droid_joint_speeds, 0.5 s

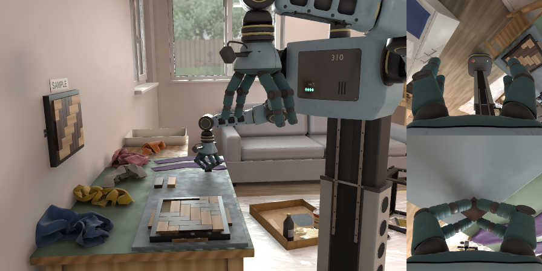R joints -48 18 60 95 49 -82 32, 56 -596 25, 0 0 -100, 9 -100 0, 6, tips 19 -11 109, 19 11 109, -19 12 109, -19 -12 109. L joints 103 19 -87 63 -82 102 -45, 560 108 396, 0 0 -100, 0 -100 0, 112, tips 19 66 131, 19 -66 131, -19 -66 131, -19 66 131. Torso joints 818. Camera 1074 537 491, -65 -74 -20, -75 66 -2

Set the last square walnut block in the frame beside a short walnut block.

[-0.03, 0.04, -0.07, 0.33, 0.00, -0.16, 0.03, 1.00, 0.000, 0.000, 0.000, 0.000, 0.000, 0.000, 0.000, 0.000, 0.000, 0.000, 0.000, 0.000, 0.00, 0.00, 0.00, -0.01, 0.00, 0.00, 0.00, 0.00, 0.000, 0.000, 0.000, 0.000, 0.000, 0.000, 0.000, 0.000, 0.000, 0.000, 0.000, 0.000, 0.000]
